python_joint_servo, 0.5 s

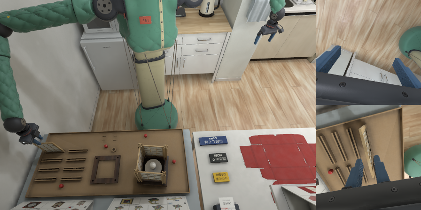R joints 32 92 -67 94 90 -55 -75, 501 -810 196, 0 0 -100, -98 22 0, 24. L joints 26 127 -90 114 115 -28 -29, 149 846 317, 0 0 -100, 0 -100 0, 110. Torso joints 944. Base. Camera 1086 -187 1146, -56 11 -82, 24 97 -3
right.servo_j([0.564, 1.614, -1.176, 1.636, 1.568, -0.952, -1.317])
right.gripper.move(0.024)
left.servo_j([0.448, 2.213, -1.578, 1.985, 2.015, -0.493, -0.500])
left.gripper.move(0.110)
torso.move(0.944)
base.move(0.000, 0.000, 0.000)

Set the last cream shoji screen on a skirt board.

right.servo_j([0.565, 1.612, -1.174, 1.638, 1.563, -0.955, -1.310])
